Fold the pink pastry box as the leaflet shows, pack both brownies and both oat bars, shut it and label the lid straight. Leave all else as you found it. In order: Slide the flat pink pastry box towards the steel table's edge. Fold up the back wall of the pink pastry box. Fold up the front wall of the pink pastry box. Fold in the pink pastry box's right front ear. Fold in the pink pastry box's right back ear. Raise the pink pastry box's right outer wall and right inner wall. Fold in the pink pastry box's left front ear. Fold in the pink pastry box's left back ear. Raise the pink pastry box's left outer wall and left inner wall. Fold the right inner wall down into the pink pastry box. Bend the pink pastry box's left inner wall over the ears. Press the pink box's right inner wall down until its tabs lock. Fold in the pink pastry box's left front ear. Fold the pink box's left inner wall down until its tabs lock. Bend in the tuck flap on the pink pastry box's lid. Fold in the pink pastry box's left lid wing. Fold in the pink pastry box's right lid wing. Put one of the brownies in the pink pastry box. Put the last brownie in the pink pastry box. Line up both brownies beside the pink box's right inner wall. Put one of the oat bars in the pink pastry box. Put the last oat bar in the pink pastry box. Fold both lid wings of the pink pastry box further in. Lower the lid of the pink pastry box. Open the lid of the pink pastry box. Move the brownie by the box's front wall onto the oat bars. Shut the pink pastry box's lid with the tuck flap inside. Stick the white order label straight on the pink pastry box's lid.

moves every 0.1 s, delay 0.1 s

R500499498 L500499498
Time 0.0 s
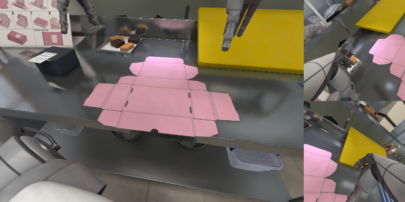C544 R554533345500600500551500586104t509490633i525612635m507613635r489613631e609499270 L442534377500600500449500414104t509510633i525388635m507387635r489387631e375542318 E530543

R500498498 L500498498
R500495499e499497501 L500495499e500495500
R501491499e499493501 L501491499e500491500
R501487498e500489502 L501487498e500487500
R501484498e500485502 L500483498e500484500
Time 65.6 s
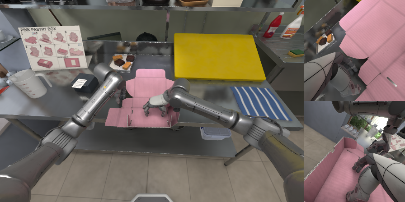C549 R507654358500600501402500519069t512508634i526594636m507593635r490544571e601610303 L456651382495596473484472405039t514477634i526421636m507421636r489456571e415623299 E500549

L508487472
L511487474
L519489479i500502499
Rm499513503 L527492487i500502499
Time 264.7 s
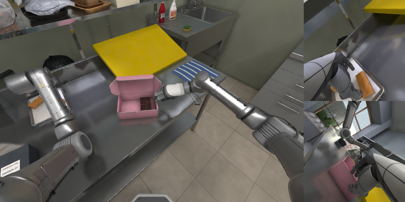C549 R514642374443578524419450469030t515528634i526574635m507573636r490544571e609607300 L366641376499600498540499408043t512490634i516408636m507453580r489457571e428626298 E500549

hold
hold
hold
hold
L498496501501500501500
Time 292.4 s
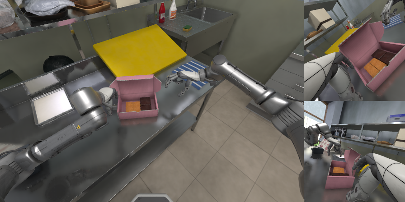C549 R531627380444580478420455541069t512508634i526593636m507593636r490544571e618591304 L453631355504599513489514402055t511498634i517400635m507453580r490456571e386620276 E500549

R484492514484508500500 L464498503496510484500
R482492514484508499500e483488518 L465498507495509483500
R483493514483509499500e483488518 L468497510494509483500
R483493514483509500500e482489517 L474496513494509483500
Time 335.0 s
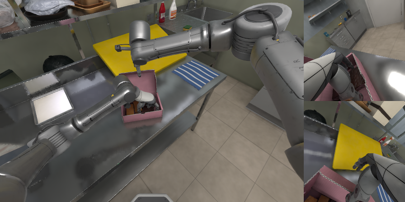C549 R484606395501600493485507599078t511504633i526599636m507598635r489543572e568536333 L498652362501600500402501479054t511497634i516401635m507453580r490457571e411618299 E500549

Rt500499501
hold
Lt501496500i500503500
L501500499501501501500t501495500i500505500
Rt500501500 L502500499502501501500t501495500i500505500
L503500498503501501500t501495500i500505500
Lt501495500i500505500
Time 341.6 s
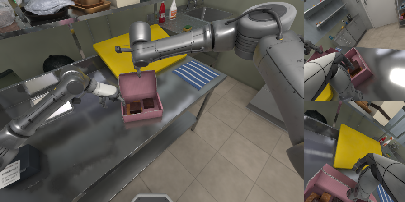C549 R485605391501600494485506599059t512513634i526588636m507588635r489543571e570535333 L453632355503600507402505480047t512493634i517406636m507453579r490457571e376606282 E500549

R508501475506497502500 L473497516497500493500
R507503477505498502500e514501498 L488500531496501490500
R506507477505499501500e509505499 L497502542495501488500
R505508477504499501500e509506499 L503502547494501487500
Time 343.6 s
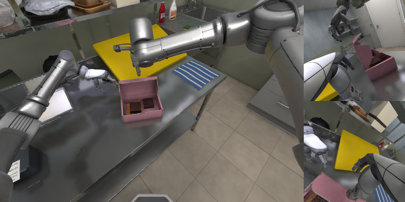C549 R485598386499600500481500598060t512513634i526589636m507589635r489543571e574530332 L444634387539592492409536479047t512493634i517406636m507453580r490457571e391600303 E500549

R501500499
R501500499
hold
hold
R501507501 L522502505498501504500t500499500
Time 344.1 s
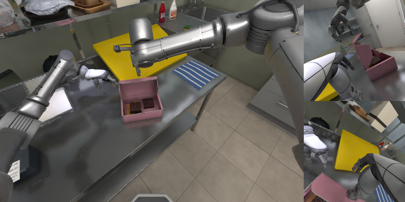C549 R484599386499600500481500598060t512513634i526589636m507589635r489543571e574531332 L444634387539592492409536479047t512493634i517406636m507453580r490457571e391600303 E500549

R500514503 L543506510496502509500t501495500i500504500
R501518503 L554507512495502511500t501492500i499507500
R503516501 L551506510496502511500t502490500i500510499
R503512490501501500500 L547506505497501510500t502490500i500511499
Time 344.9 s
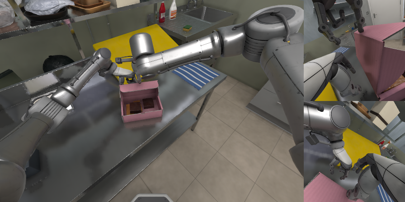C549 R485608382499600501481499598060t512513634i526589636m507589635r489543571e575537332 L475639392516597482403512479022t514477634i516423635m507453580r490457571e412597317 E500549

R506514471502500500500 L520504492500500503500t500498500
R506516472502500500500 L510502488t500498500i500503500
R505517473 L505502487t501488497i502513497m500500497r500499498
R505519473501500500500 L502501490t500499500i500501500m499500500r500500501
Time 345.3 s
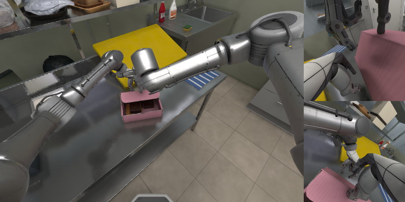C549 R487613371499600505481495598059t512513634i526589636m507589635r489543571e579540332 L483641389510598481402506479018t515474634i516426635m507453580r490457571e416598318 E500549

R505518476501500500500e502514500 L501499496500500500500i499496501r500500501
R503512484 Lm500500502
R502504494
hold
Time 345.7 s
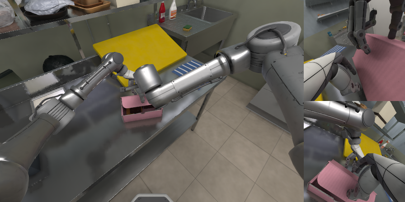C549 R489620362498600506481494598059t513513634i526589636m507589635r489543571e581545332 L484641387510598481402506479016t515472634i516427635m507453580r490457571e415600317 E500549

hold
Rt500499501
L501499498
R500503500501500500500
R499509501503500500500t500499500 L500499498
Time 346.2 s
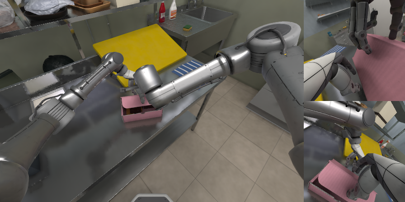C549 R489620362498600506481494598059t512513635i526589636m507589635r489543571e581545332 L484641387510598481402506479016t515472634i516426636m507453580r490457571e415600317 E500549

R498514504502500500500
R498516508498500500500
R499517507
R500517502502500501500e498514500
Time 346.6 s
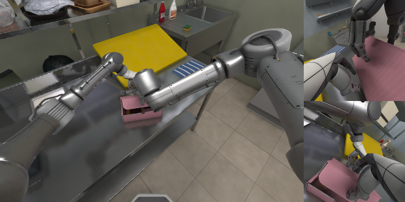C549 R488626365499600505481494598062t512510634i526589636m507589635r489543571e579549332 L484641387510598481402506479016t515472634i516426636m507453580r490457571e415600317 E500549

R501517497507500502500t501503500
R502514495511500502500t501504499
R502513493513500502500t501505499
R502512493513500503500t501506500
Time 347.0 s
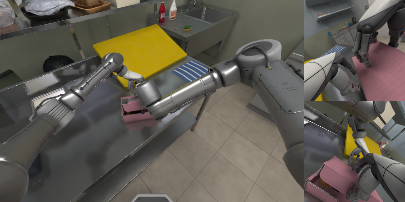C549 R488633364497598518482482597062t512511634i526589636m507589635r489543571e579559332 L484642387510598481402506479016t515472634i516426636m507453580r490457571e415600317 E500549

R501511493511500503500t501505500
R501510493508500502500m500499500
R501508494505500501500
Ri500499500
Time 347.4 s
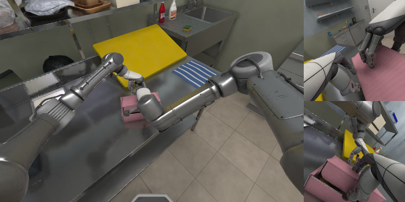C549 R489637362494595530482470594062t512512634i526590636m507591635r489543571e579566331 L484642387510598481402506479016t515473634i516426636m507453580r490457571e415600317 E500549

Rt501505500m500497500
Rm500498500
Rt501509500i500496500m500496500r500500498
R501500499496499499500t500509500r500500497e500494501
R503500498490499498500t500508500r500500497
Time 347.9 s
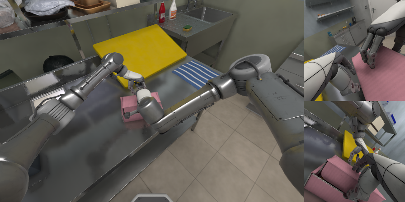C549 R489637362494595530482469593061t512513634i526590636m507592635r489543570e579567331 L484642387510598481402506479016t515473634i516426636m507453580r490457571e415600317 E500549

R504499497485499497500t500507500r500500497
R503500497482500496500t500506500r500501497e500477503
R502500498482500496500t500505500r500501497
R502501499482500496500t500505499
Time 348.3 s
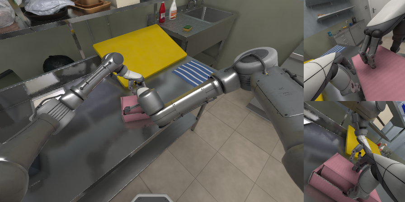C549 R490636361498599512480488597061t513515634i526591636m508594635r489544566e580557332 L484642387510598481402506479017t515473634i516426636m507453580r490457571e415600317 E500549

R502503499484500497500t500509499i499494500m499492500r500501498
R502506498486500498500t501512498i499493499m499490499r500501498
R502509497490500498500t501513498i499492499
R501508498t499493500i500501500m500499500r500499506
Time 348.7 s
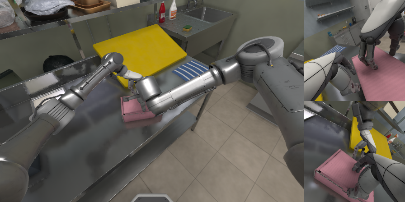C549 R490637360501600494480506598051t514520634i525587635m507589635r489545563e579554332 L484642387510598481402506479017t515473634i516426636m507453580r490457571e415600317 E500549

R501507497498500499500i500503501m500503501r500499506
R501499498500500500500r500499506
R501499499i501504501m500503501r500499504
Ri501504500
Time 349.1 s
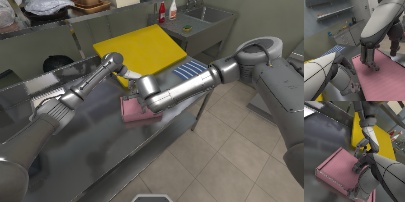C549 R490638360501600491480509598057t513514634i525587635m507588635r489544569e579555333 L484642387510598481402506479017t515473634i516426636m507453580r490457571e415600317 E500549

Rt500499500i501502500m500501500
R500500499
Ri500502500
R500502498
R501505498499500499500 L499500498500501499500
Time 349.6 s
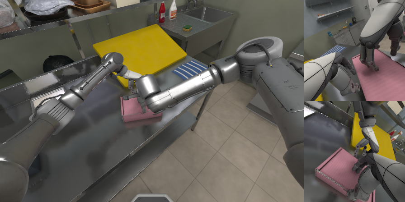C549 R490638360501600491480509598059t512513634i525588635m507589635r489543572e579555332 L484642387510598481402506479017t515473634i516426636m507453580r490457571e415600317 E500549

R501506497
hold
hold
R501505498498500499500
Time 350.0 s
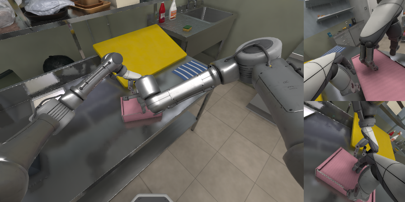C549 R490638360501600492480508598059t512513634i525589635m507589635r489543572e578555333 L484642387511598481402507480017t515472634i516426636m507453580r490457571e415600317 E500549

hold
L499500499
Ri501502500 Li500501499
Rm501500501
hold
Lt500498500i500501500
Lt500494499i501505499m500500498r500500498
R501502497t500503501i500498501m500498501 L496498501t500495499i501504499m500500496r500500497
R501492497t501506500i500494500m500494500 L484493509t500498500i500502500r500500497
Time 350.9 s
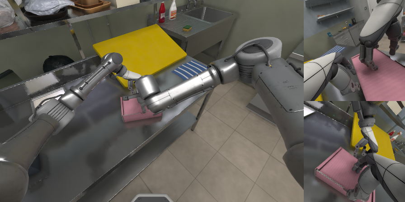C549 R490638360502600491480509598059t513514634i526589635m507589635r489543572e578555333 L483642387511598481402507480011t515468633i517430634m507453578r490457570e415600317 E500549

R504483499498499499500t501509500i500490500m500490500 L470487513t499505501i499496501m499500500r500500499
R512479505499493500500t501504500i500494500m500495500 L458483504m500500502r500500503
R522484509500488500500t501503500i500495500m500495500e527480495 L452484491
R531489513500483500500t500503500i500496500m500496500 L449485485m500500502
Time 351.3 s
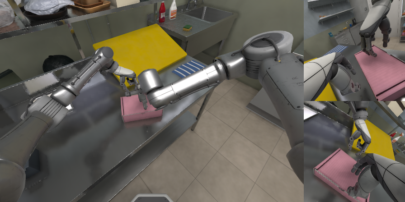C549 R493633361503599490474511596044t514521634i526580635m507581635r489543572e581550331 L470637390511598481402507480017t515473634i516426635m507453579r490457570e411596316 E500549

R534492515500481500500t501504500 L451485485500499500500
R536494517500480500500t500504500i499498500 L457487487500498500500
R536495517500481500500t500499500 L465490487501497500500
R536495517500481500500t500501500i500501500 L472491486502493499500
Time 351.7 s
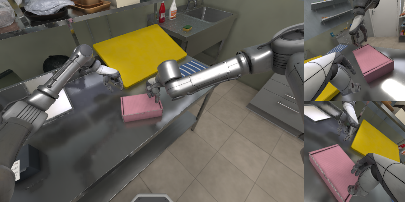C549 R509630369506599492447511584036t514524634i525576635m507577635r489543572e598542326 L449631384511598483403507478018t515473634i516426635m507453580r490457571e393595308 E500549

R535494517500481500500i500501500e517478490 L476493482504488499500
R534494517500480500500t500501500 L479494479506483498500
R533494517500480500500 L482495478507481498500
R534494517500480500500 L485496479506481497500
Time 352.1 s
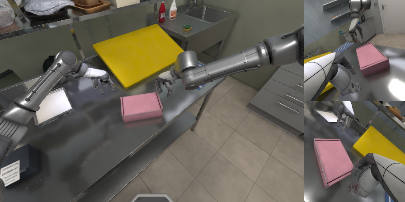C549 R521628375508599493428511569036t514525634i525577635m507577635r489543572e604535323 L441630378516598492409511461018t515473634i516426635m507453580r490457572e383599297 E500549

R534494518500481500500 L487497480506482497500
R533494519501481499500 L488498481506482498500
R532494518501481499500 L489497481507482498500
R532495516500480499500 L489497481507483498500
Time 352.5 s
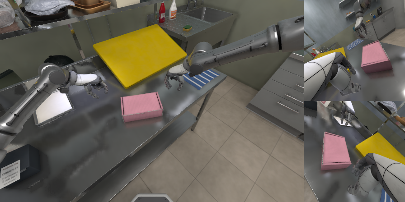C549 R537626385510599497411510544036t514525634i525577635m507577635r489543572e606528320 L435628371519598507424520438018t515473634i516426635m507453580r490457572e372606275 E500549

R529496513499482500500 L490497481506483498500
R518497507499489500500 L489497481506482498500
L489497481507482498500
L488498480507483498500
